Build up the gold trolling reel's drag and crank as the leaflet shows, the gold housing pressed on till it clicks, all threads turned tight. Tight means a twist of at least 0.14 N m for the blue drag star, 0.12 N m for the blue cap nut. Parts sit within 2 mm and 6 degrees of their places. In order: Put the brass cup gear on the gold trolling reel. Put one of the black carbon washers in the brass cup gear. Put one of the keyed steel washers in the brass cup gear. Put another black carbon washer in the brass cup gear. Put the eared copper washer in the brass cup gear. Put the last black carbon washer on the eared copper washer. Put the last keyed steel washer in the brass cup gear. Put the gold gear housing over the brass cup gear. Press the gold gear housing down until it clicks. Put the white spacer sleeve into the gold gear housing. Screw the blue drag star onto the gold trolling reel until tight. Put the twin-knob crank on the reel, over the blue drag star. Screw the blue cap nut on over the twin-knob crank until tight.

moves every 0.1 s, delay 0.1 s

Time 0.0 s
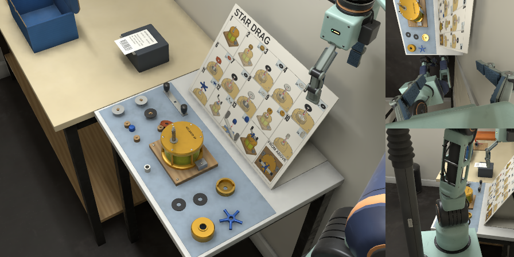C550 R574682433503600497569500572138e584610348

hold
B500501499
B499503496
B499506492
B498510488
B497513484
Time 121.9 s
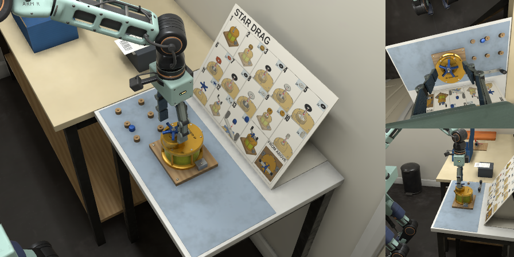C550 R491738451500600499444501583076e409637437

R500500499500469500500
R499500499500456500500e505493490
R499500498500447500500
R500500498500444500500
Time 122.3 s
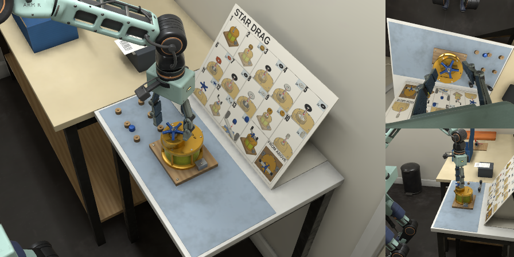C550 R490738450500600499411501545076e411635434

R501500498500443500500
R501500499500443500500
R501500499500442500500
R501500498500443500500
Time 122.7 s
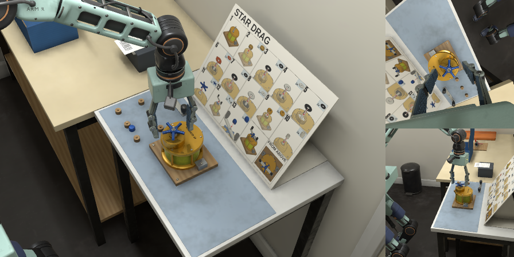C550 R491738450501600499407500463076e414630427

R502500499500442500500
R502499499500442500500
R502499500500442500500
R502500500500443500500
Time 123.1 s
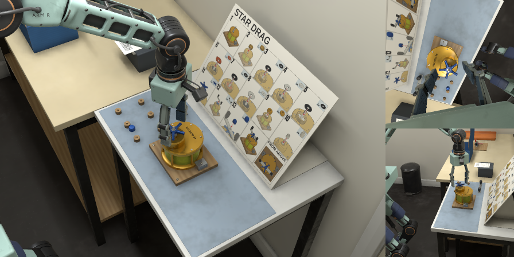C550 R491738449501600500470500405076e418628420

R502500501500443500500e508498491
R501500501500442500500
R501500501500442500500
R501500501500443500500
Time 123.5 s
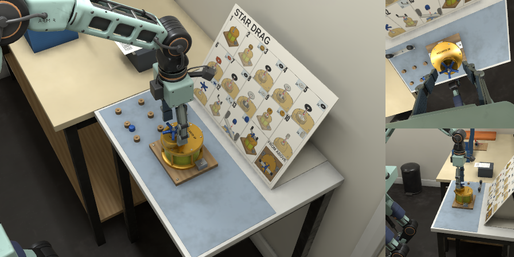C550 R492738450501600500552500415076e422627415

R501500502500443500500
R500500502500442500500
R500500502500443500500
R499500502500443500500
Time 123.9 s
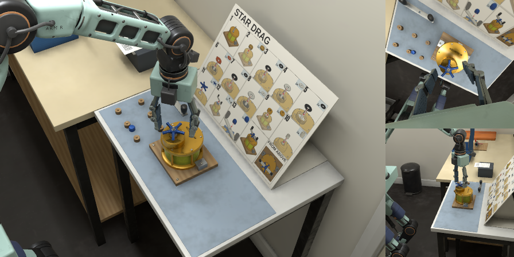C550 R492738450500600500599500484076e426626410

R499500502500442500500
R499500501500443500500
R499500501500443500500
R498501501500443500500
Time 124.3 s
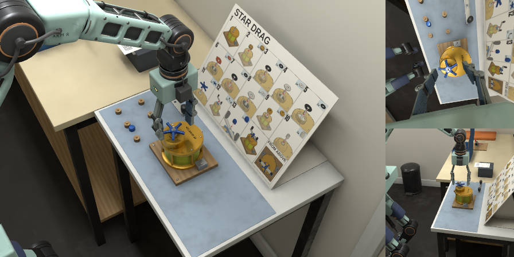C550 R492738451500600500577500564076e430626405

R498501501500442500500e506501492
R498500500500441500500
R498500499500443500500
R499500499500448500500
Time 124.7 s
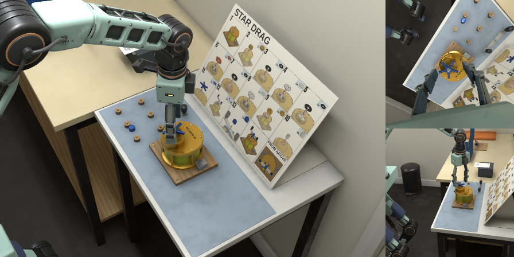C550 R491739451500600499501501600076e433627401

R499500499500455500500
R499500499500470500500
R499500500500483500468
R500500500500493500500
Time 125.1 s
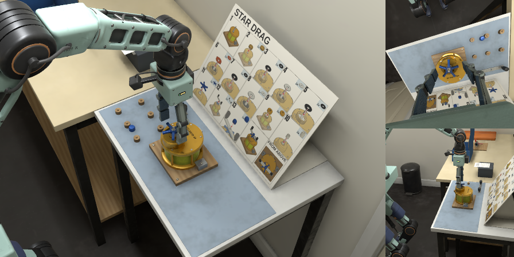C550 R491739451500600499447501585076e435627397

R500500500
R500500500500500500500
hold
hold
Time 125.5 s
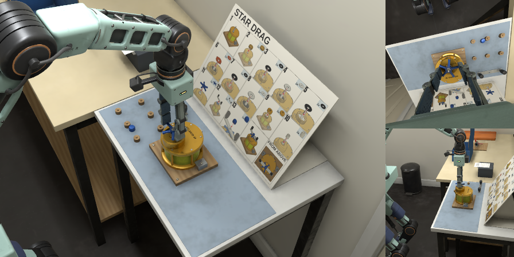C550 R491739451500600499443501582050e435627397

hold
hold
R500500500500514500500
R501500500500530500500
R501500500500544500500
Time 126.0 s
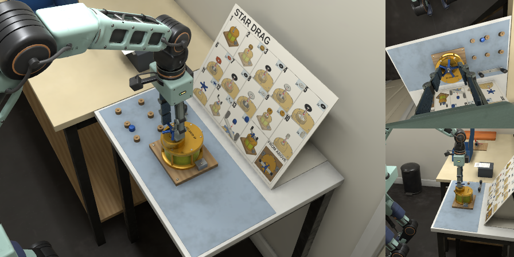C550 R491739451500600499450501587050e435627397

R501500501500554500500
R502500500500557500500
R502500500500557500500
R502500500500557500500
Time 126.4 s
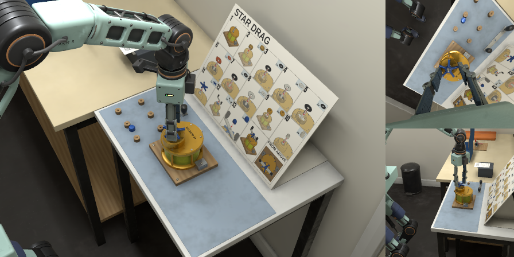C550 R491739451500600499522501597050e432627402

R502500500500558500500e491499513
R501500500500558500500
R501500499500558500500
R501500499500558500500
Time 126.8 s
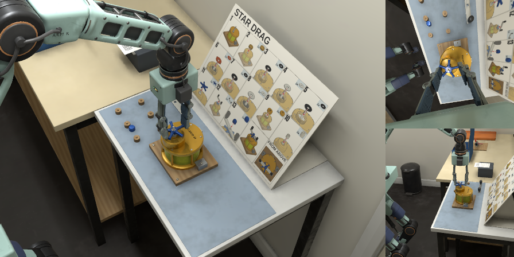C550 R492739451499600500588501547050e429627407

R501500499500557500500
R501500499500558500500
R501500499500557500500
R500500499500558500500
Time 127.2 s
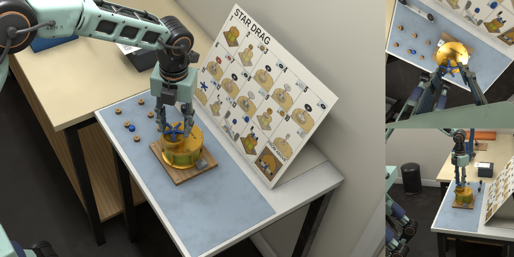C550 R492739450500600500593500463050e426626411

R500500499500558500500
R500500500500558500500e490502514
R500500500500558500500
R500500500500558500500
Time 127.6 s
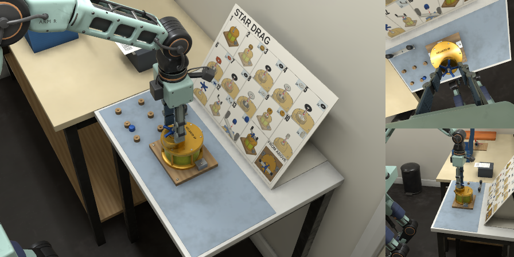C550 R492739449500600500532500405050e422627416

R500500500500558500500
R500500500500558500500
R500500500500558500500
R500500501500557500500
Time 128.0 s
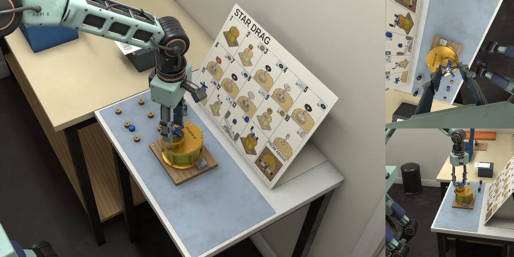C550 R491739449500600500448500414050e418628421

R500500501500559500500e490508517
R500500501500559500500
R500500501500557500500
R500500501500557500500
